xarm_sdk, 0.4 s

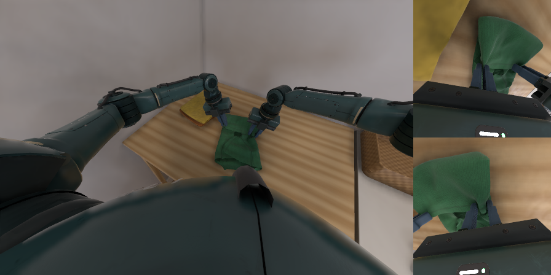R 538 -91 790, 1 14 -99, -9 -99 -14, 23. L 553 48 805, -3 -40 -91, -7 -91 41, 5. Base. Head 14 53. Camera 102 18 1277, 59 15 -79, 25 -97 0
right.set_servo_cartesian([537.8, -91.1, 790.4, -171.8, 0.4, -5.4])
right.set_gripper_position(177)
left.set_servo_cartesian([553.4, 48.1, 805.1, 156.1, 0.2, -4.4])
left.set_gripper_position(36)
base.move(0.0, 0.0, 0.0)
head.move(14.2, 52.6)

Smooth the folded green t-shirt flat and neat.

right.set_servo_cartesian([537.7, -93.1, 791.6, -171.8, 0.4, -5.4])
right.set_gripper_position(123)
left.set_servo_cartesian([553.2, 44.5, 805.1, 156.1, 0.2, -4.4])
left.set_gripper_position(48)
base.move(0.1, 0.1, 0.0)
